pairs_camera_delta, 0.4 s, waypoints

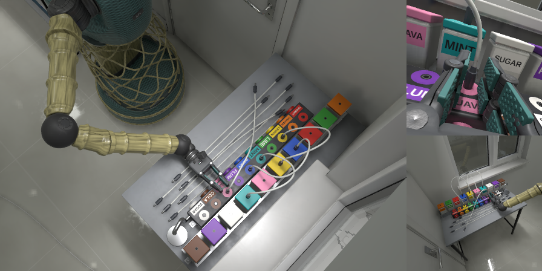R 72 192 1548, 70 67 -25, -71 67 -19, 22. Base. Camera 1630, -2 -32 -95

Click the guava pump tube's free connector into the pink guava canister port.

position x=-2 y=-112 z=+28 rotation rx=+20.4 ry=-7.0 rz=-4.5 | base forward=+0 left=+0 turn_left=+0.0
